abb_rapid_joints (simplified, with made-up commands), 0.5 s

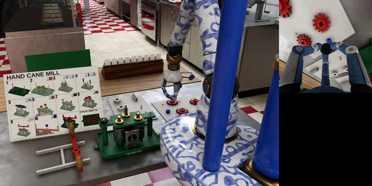R joints 24 32 5 117 -7 31 -111, 446 -139 102, 0 -1 -100, -12 99 -1, 23, tips 0 -19 145, 18 11 146, -17 9 146. Torso joints 581. Base. Camera -417 630 689, 75 -49 -44, -55 -83 -1
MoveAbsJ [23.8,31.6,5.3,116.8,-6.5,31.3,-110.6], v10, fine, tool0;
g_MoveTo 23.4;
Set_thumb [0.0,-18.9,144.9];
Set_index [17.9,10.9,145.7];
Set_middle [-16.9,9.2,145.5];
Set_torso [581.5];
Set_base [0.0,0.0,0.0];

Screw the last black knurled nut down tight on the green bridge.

MoveAbsJ [22.8,19.2,20.7,131.7,-13.2,30.8,-137.2], v300, fine, tool0;
g_MoveTo 8.6;
Set_thumb [0.0,2.5,132.9];
Set_index [-10.4,-6.9,125.7];
Set_middle [12.7,-4.4,126.5];
Set_base [0.1,0.0,0.0];
